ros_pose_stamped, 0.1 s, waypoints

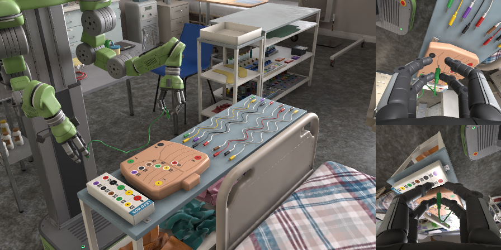R 483 -210 170, 15 32 -94, -91 42 0, 23, tips 18 -20 146, 18 19 147, -18 12 145, -18 -10 145. L 482 208 170, 15 -31 -94, 91 43 0, 23, tips 18 19 147, 18 -20 147, -18 -14 146, -18 9 144. Base. Camera 1499 -726 855, -62 63 -48, 73 69 -3
right_pose: {position: {x: 0.4826, y: -0.2105, z: 0.1700}, orientation: {x: -0.530, y: 0.830, z: 0.096, w: 0.149}}
right_gripper: {position: 0.0232}
right_thumb: {thumb_x: 0.0184, thumb_y: -0.0198, thumb_z: 0.1465}
right_index: {index_x: 0.0184, index_y: 0.0194, index_z: 0.1466}
right_middle: {middle_x: -0.0184, middle_y: 0.0117, middle_z: 0.1448}
right_ring: {ring_x: -0.0184, ring_y: -0.0103, ring_z: 0.1448}
left_pose: {position: {x: 0.4820, y: 0.2077, z: 0.1700}, orientation: {x: 0.528, y: 0.831, z: -0.092, w: 0.147}}
left_gripper: {position: 0.0229}
left_thumb: {thumb_x: 0.0184, thumb_y: 0.0193, thumb_z: 0.1469}
left_index: {index_x: 0.0184, index_y: -0.0196, index_z: 0.1467}
left_middle: {middle_x: -0.0184, middle_y: -0.0135, middle_z: 0.1458}
left_ring: {ring_x: -0.0184, ring_y: 0.0086, ring_z: 0.1436}
base: {forward: 0.0000, left: 0.0000, turn_left: 0.000}

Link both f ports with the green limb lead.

right_pose: {position: {x: 0.4827, y: -0.2085, z: 0.1704}, orientation: {x: -0.530, y: 0.831, z: 0.094, w: 0.144}}
right_gripper: {position: 0.0231}
right_thumb: {thumb_x: 0.0184, thumb_y: -0.0191, thumb_z: 0.1464}
right_index: {index_x: 0.0184, index_y: 0.0195, index_z: 0.1465}
right_middle: {middle_x: -0.0194, middle_y: -0.0023, middle_z: 0.1388}
right_ring: {ring_x: -0.0184, ring_y: 0.0044, ring_z: 0.1378}
left_pose: {position: {x: 0.4821, y: 0.2097, z: 0.1695}, orientation: {x: 0.528, y: 0.831, z: -0.093, w: 0.145}}
left_gripper: {position: 0.0228}
left_index: {index_x: 0.0184, index_y: -0.0200, index_z: 0.1466}
left_middle: {middle_x: -0.0194, middle_y: 0.0041, middle_z: 0.1378}
left_ring: {ring_x: -0.0184, ring_y: -0.0056, ring_z: 0.1364}
base: {forward: -0.0029, left: -0.0138, turn_left: 0.000}
